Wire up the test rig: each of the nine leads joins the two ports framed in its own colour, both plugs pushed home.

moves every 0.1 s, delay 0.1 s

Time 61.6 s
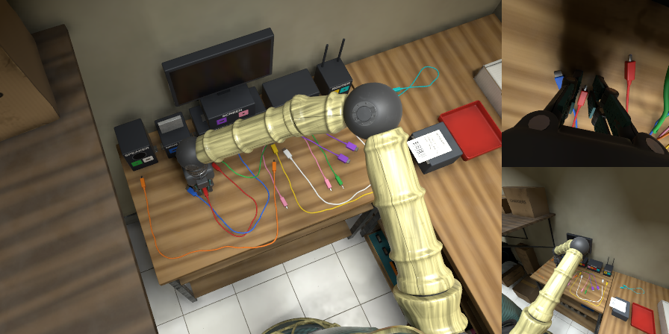C568 R456825370500600500593500536016e556701364

hold
hold
hold
R502485497
R504469493e512481494
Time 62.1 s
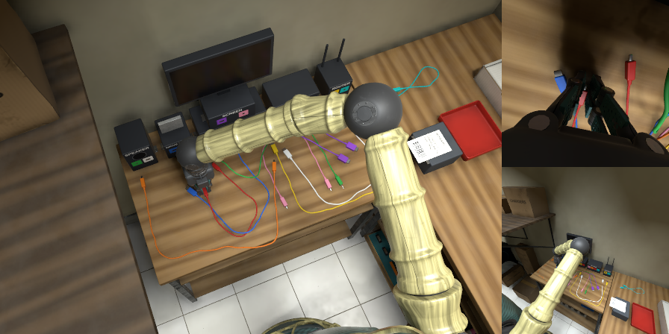C568 R457825370500600499593500536011e557700363

R509457487e518473491
R514455481e522470489
R518455477500500500500e526468488
R521457474e527469487
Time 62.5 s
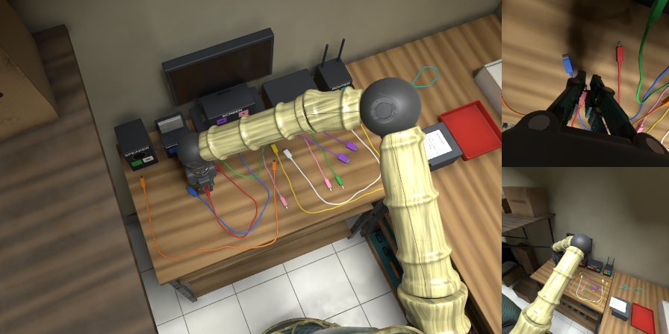C568 R461807364500600500593500536011e567687358

R522456476e528471486
R520454479e528473486
R518452485e529476486
R517450489e529478486
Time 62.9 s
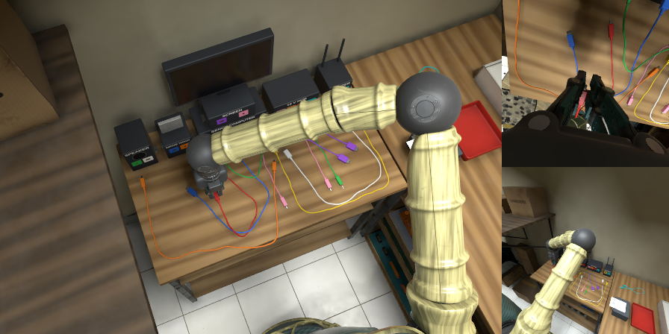C568 R470787354499600500593501536011e579674352

R516448493e528480486
R514447496e526481486
R511449497e522484487
R509449498e520486487
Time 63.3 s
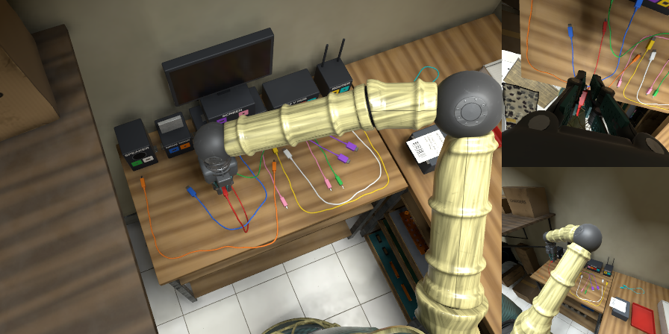C568 R477765351499600500593501536011e591666346

R507450498e516486487
R505451498e512487487
R503452499e509488487
R502453499e507489488
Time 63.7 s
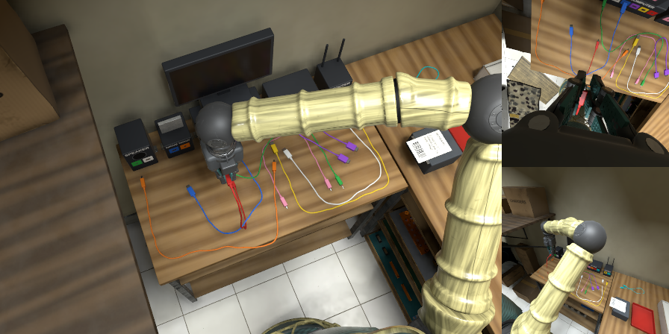C568 R480743351499600500593500536011e597660340

R501454499e505490488
R501456499e503490489
R501461499e502491490
R500466499e501492491
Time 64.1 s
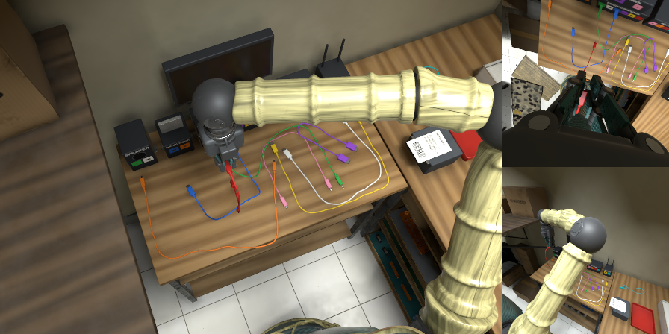C568 R480724350500600500593500536011e600656335

R500468498e500493492
R500468498e499493491
R501467497e499493491
R501467496e499493491
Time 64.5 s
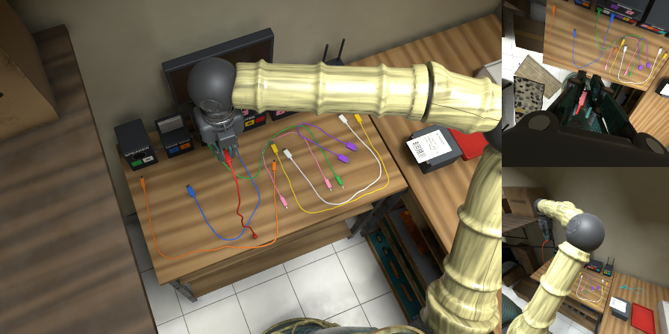C568 R481709350500600500593500536011e600653331

R502468495e499492490
R502469493e499492490
R502471493e499493491
R502476493e499494492
